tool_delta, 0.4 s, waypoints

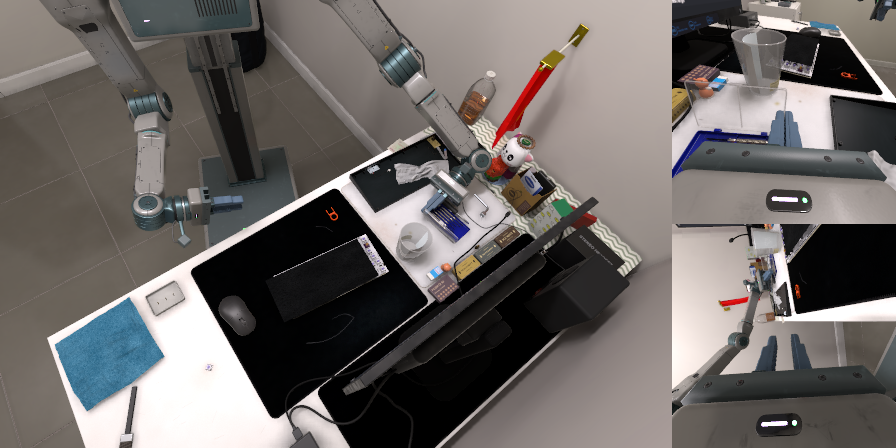R -212 835 483, 91 28 32, -27 96 -6, 20. L 325 928 531, -69 38 -62, -67 0 74, 1. Camera 1720, 5 89 46, 100 -6 0

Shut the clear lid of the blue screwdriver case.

R500500500500500500500 L496500496500500500503
